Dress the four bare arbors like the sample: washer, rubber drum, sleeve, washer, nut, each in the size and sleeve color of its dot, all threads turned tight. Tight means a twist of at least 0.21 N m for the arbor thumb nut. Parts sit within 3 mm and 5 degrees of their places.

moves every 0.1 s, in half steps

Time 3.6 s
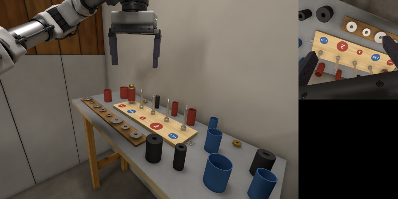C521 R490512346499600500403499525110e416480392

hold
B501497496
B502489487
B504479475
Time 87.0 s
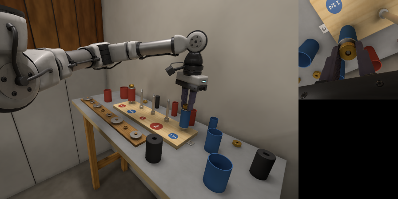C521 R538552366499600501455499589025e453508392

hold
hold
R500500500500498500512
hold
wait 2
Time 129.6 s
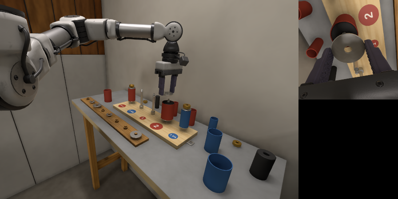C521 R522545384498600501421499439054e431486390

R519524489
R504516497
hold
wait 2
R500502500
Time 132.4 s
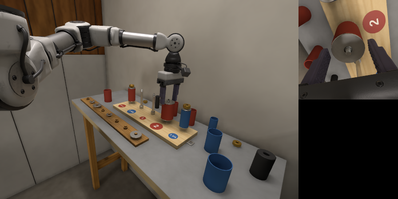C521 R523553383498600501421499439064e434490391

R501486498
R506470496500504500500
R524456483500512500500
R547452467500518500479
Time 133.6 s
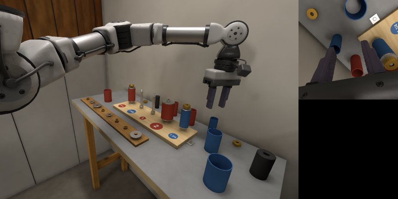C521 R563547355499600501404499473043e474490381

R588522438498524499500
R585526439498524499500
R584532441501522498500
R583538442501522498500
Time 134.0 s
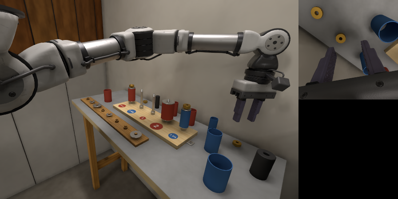C521 R581553342499600500400499490043e493495369

R578552444501524498500
R570562452499524497500
R553570463498520499500
R536570475500518500500
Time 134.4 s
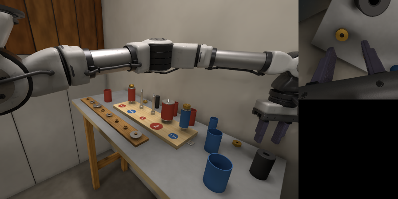C521 R594564333499600500400499505043e506504356

R520556487501514498500
R509536495501508498500
R502518501
hold
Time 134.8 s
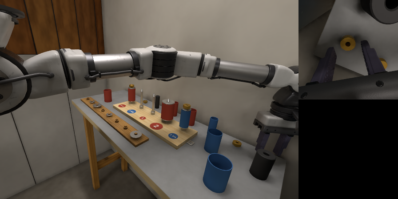C521 R597573331499600500401499512043e509509353

hold
hold
R500508500
R502516501
R502526501
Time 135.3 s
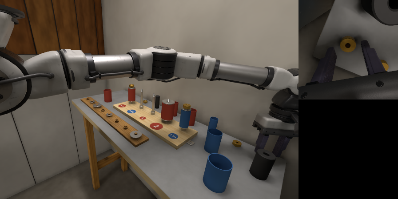C521 R597575332499600500401499512043e509510353

R500530500
R500528500
R500518500
hold
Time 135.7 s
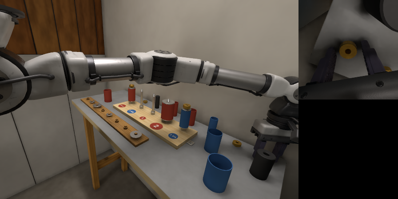C521 R597580332499600500401499512043e509512353

hold
R500500500499500497478
hold
R500500500500500500500
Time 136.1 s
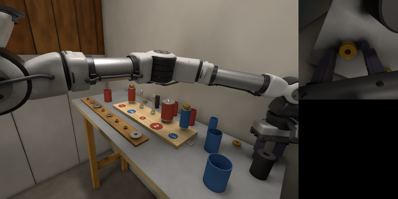C521 R597580332500600500401500512040e509512353

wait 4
R500500500500500500494
hold
hold
R499486502
R496468503500496500500
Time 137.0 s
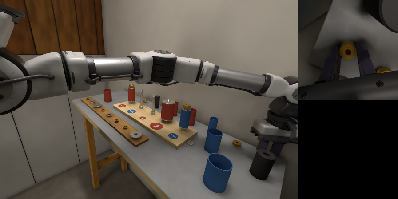C521 R597579332500600500401500512026e509512353

R484450510500484500500
R471440519500472500500
R465446526500466500500
R463456526500462500500
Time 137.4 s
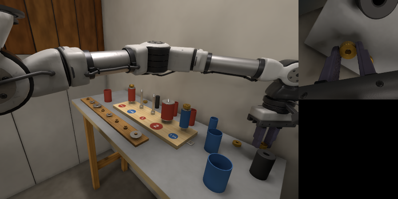C521 R591568335500600500400500494026e504505359

R461466526499462502500
R460470527499462502500
R462474528500462500500
R462476528500464500500
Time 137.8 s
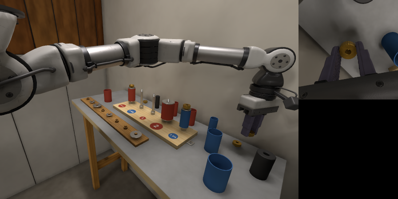C521 R583562341500600500406500466026e496500367

R462478528500464500500
R463478526500462500500
R461480526500462500500
R460482527499462502500
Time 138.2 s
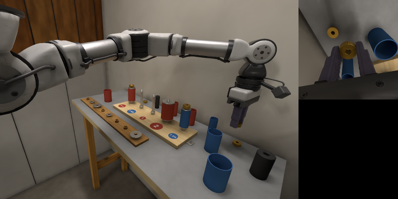C521 R575557347500600501419501442026e488496373

R462482528499462502500
R462482528500464500500
R461482526500464500500
R460482527500462500500
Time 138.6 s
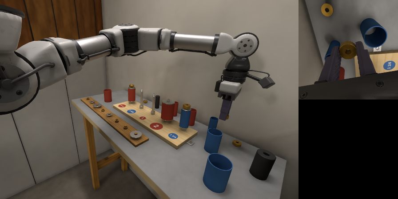C521 R566553353500600500438500422026e479492378

R460482527500462500500
R462482528500462500500
R463480526499464502500
R461482526499464502500
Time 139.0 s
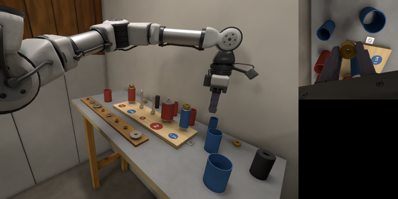C521 R558550358500600500462500407026e470488382

R460482527500462500500
R460482527500462500500
R462482528500462500500
R462482528500464500500e460498514
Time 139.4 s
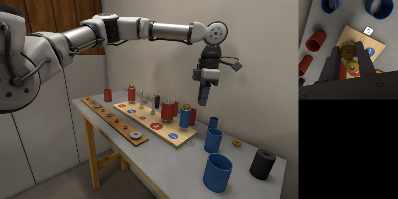C521 R550546364500600500490500401026e461484384

R460482527500464500500e461512517
R461482526500462500500e460506514
R462482528500462500500
R462480528499462502500
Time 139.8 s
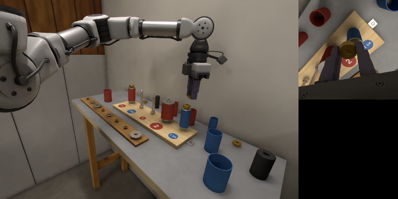C521 R541542370500600501517501402026e452484387

R460482527499462502500e461490503
R461482526500464500500e460510510
R460482527500464500500e460510510
R462484528500462500500e461494503
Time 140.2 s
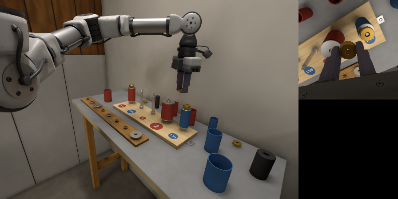C521 R533538376500600500544500410026e443485388

R461490526500462500500e460488501
R463502526502464501500
R466524524499468502500
R473544518499474502500
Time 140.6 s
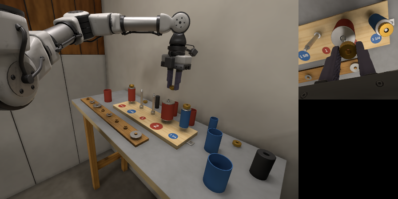C521 R525539381499600500566501425026e435483389

R486544511500484500500
R496532505
R500518500
hold
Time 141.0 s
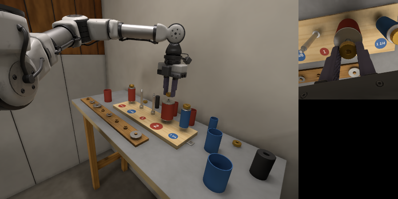C521 R523546383499600500571501430026e433486390

hold
hold
R500500500
R498504499
R498506499
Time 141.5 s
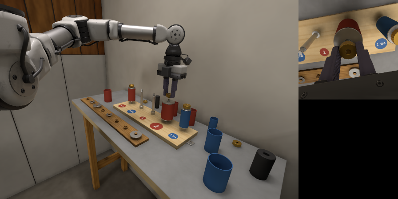C521 R523547383499600500571501430026e433486390

R500508500
R500508500
R500506500
R500506500
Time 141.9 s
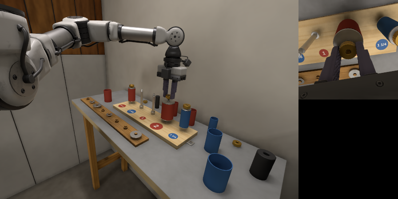C521 R523548383499600500571501430026e433487390

R500506500
R500508500
R500506500500498500500
R500504500
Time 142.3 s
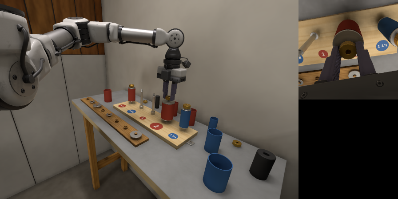C521 R523550383499600500572501430026e433487390

R500504500500500500500
hold
hold
R500500500
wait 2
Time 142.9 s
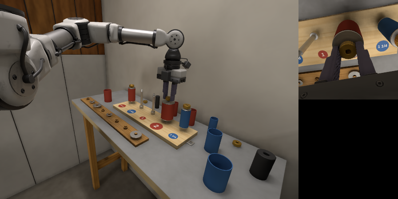C521 R523550383499600500571501430026e433488390

R500500500500544500500
R500500500500586500500
R500500500500604500500
R500500500500606500500
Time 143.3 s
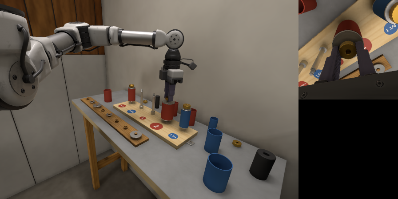C521 R523550383499600500520500402026e433491391

R500500500500606500500
R500500500500606500500
R501500498498606499500
R501500498497606501500
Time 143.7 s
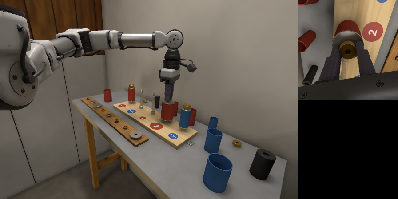C521 R523550383500600500445500416026e433496392

R501500498499606502500
R499500497500602500500
R499500497500578500500e498522504
R498500499500552500500
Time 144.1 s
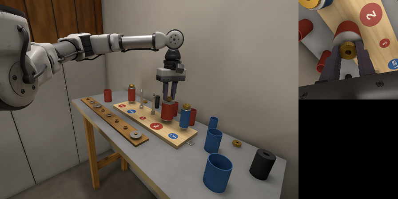C521 R523550383500600500406500466026e433500393

R498500499499538502500
R498500499499534502500
R498500499500534500500
R498500499500540500500
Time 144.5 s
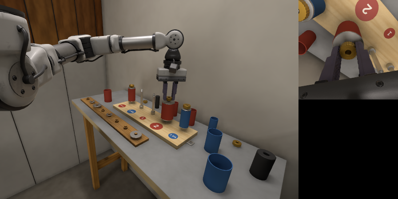C521 R523550383500600500400500492026e434501393

R498500499499564502500
R498500499499590502500
R498500499499602502500
R498500499499600502500
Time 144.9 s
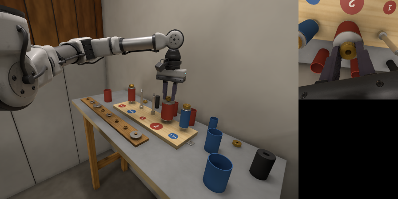C521 R523550383499600500416499554026e434503393

R498500499499578502500
R498500499500552500500
R498500499500538500500
R498500499499534502500
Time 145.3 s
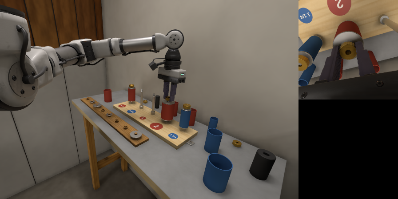C521 R523550383499600500443499582026e434505394

R498500499499534502500
R498500499500540500500
R498500499500564500500
R498500499499582502510
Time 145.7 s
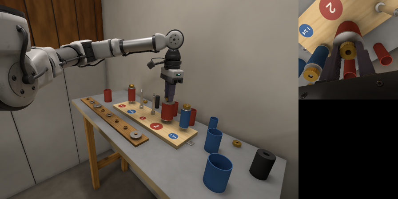C521 R523550383499600500479500598026e434506394

R498500499499560502500
hold
hold
hold
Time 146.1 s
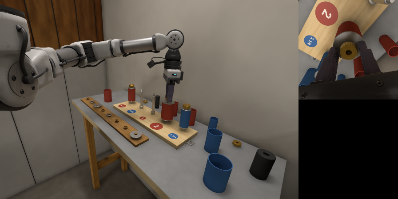C521 R523550383499600500497500600036e435507394

hold
R499502502500492500500
R499502502500456500500
R500500500500418500500
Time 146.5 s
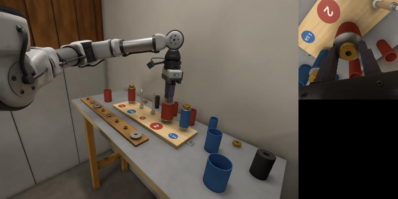C521 R523551383499600500476500597036e434506394

R500498500500398500500e498492499
R500500500500394500500
R500500500500392500500
R500500500500392500500
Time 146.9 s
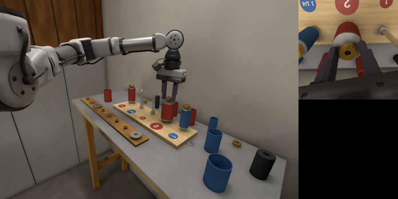C521 R523551383499600499414499551036e434504393

R500500500500394500500
R500500500500394500500
R500500500500394500500e498490499
R500500500500394500500
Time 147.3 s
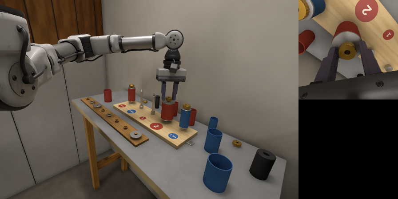C521 R523551383499600499403499476036e433501393

R500500500502394501500
R501500498502394501500
R501500498500394500500
R500500500501392498500
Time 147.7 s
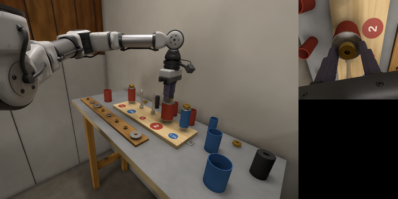C521 R523551383499600500448499415036e433497392

R500498500501392498500
R500500500500394500500
R500500500500394500500
R500500500500394500500
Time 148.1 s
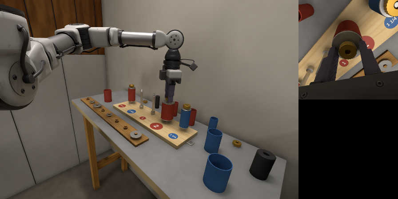C521 R523551383499600500524500403036e433492391

R500500500500394500500
R502500501500392500500e503482495
R500500500500392500500
R500500500500394500500
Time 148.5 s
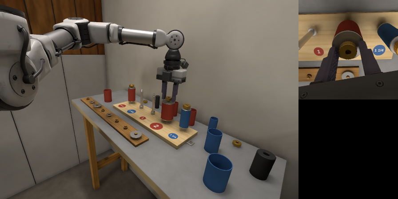C521 R523551383499600500580501440036e433488390

R500498500502394501500
R500500500502394501500e500500500
R500500500500394500500
R500502500500394500500e499492497
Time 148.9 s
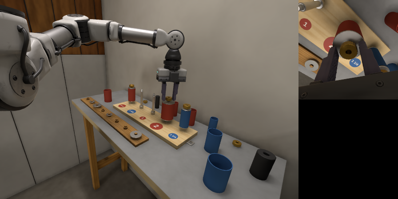C521 R523551383499600500597501524036e433485389

R500498500502392501500e499506502
R500500500500400500500
R500502500500436500500e499504502
R500500500
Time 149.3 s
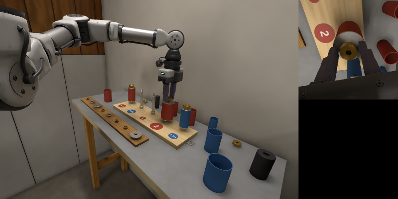C521 R523551383499600500568501573036e433486389

hold
R500500500500500500486
hold
hold
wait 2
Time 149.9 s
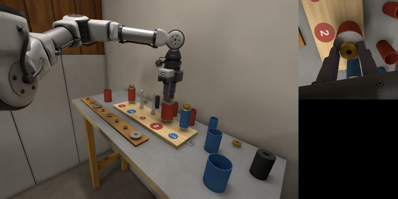C521 R523551383499600500568501573026e433486389

R498500499
hold
hold
R498500499500544500500
R498500499500588500500
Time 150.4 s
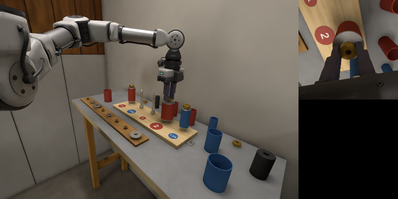C521 R523551383499600500582501558026e433486390

R498500499500606500500
R498500499500608500500
R498500499499608502500
R498500499499608502500
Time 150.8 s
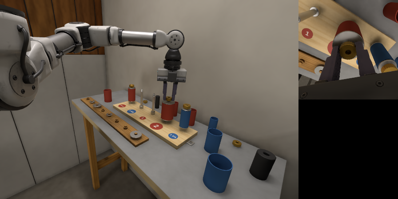C521 R523551383499600501599501483026e433491391

R498500499498608499500
R498500499498608499500e499530506
R498500499499606502500
R498500499499606502500
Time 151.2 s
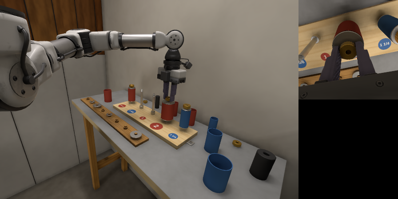C521 R523551383499600500558501418026e433496392

R498500499500606500500
R498500499500608500500
R498500499499608502500
R498500499499606502500
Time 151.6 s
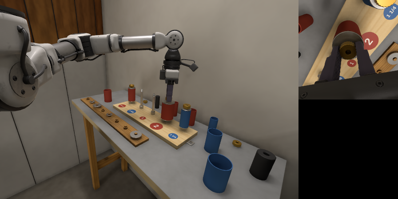C521 R523551383500600500483500402026e433500393

R498500499499606502500
R498500499499606502500
R498500499499608502500e503524504
R498500499499608502500
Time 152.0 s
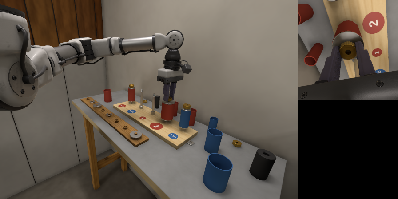C521 R523551383499600500418500443026e434504393

R498500499499606502500
R498500499499606502500
R498500499499606502500
R498500499499608502500e501486498
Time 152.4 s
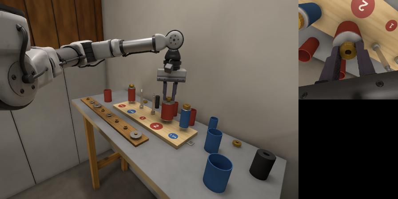C521 R523551383499600500401499517026e434506394

R498500499499608502500
R498500499499606502500
R498500499499606502500
R498500499500606500500
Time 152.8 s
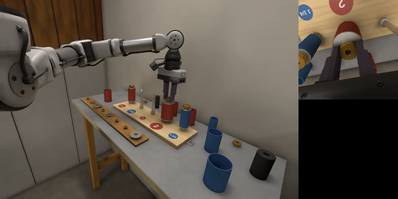C521 R523551383499600500442500582026e434506394

R498500499500606500500
R498500499499600502510
R498500499499564502500
R498500499500524500500
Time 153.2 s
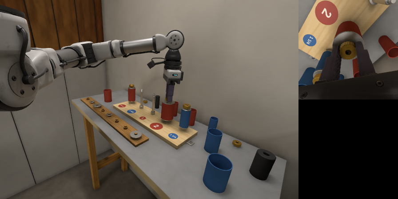C521 R523551383499600500496500600026e435507394

hold
hold
hold
R500500500500492500500
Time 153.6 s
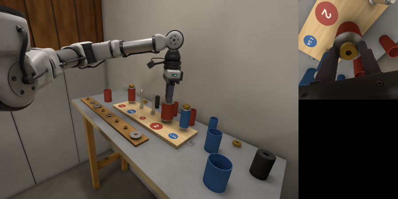C521 R523551383499600500496500600036e435508394

R500500500500456500500
R500500500500418500500
R500500500500398500500
R500500500500394500500
